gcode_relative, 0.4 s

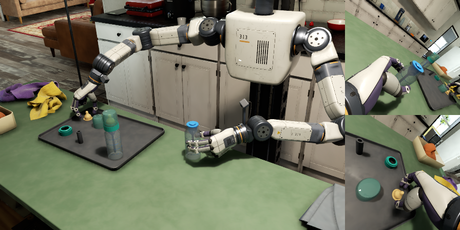R 552 -571 34, 0 0 -100, 81 -58 0, 46, tips 15 16 125, 24 77 125, 6 77 125, -10 41 66, -22 40 59. L 569 -31 69, 8 -96 -26, -100 -8 0, 47, tips 15 -16 124, 23 -78 125, 7 -78 125, -10 -43 57, -22 -41 52. Base. Camera 1406 463 686, -73 -50 -47, -55 84 -5

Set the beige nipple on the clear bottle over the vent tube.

T1 G91 G1 X0.1 Y0.0 Z-10.4 A0.0 B0.0 C0.0 S46.3
T2 G91 G1 X0.0 Y0.0 Z0.0 A0.0 B0.0 C0.0 S32.1
T2 M100 (thumb) -0.1 -1.1 -0.3
T2 M100 (middle) -0.3 1.0 -0.1
T2 M100 (little) -0.6 -0.3 -1.3
